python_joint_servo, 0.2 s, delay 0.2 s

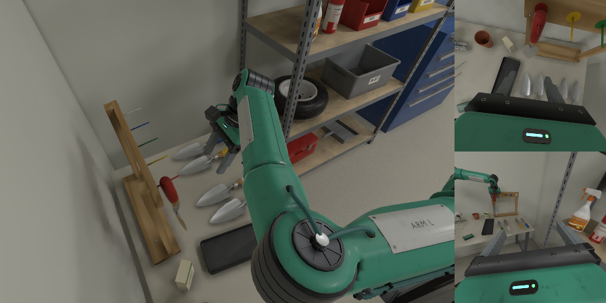R joints 9 46 45 133 -67 77 -31, 404 -350 494, 59 80 -11, 79 -54 29, 110. L joints 124 68 -120 107 -105 101 -64, 545 512 335, 8 49 -87, 99 -14 1, 62. Torso joints 683. Camera 186 746 845, 53 -40 -75, -61 -79 -1
right.servo_j([0.161, 0.804, 0.777, 2.315, -1.166, 1.341, -0.537])
right.gripper.move(0.110)
left.servo_j([2.157, 1.180, -2.096, 1.874, -1.827, 1.763, -1.118])
left.gripper.move(0.062)
torso.move(0.683)

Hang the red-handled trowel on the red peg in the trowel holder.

finish()
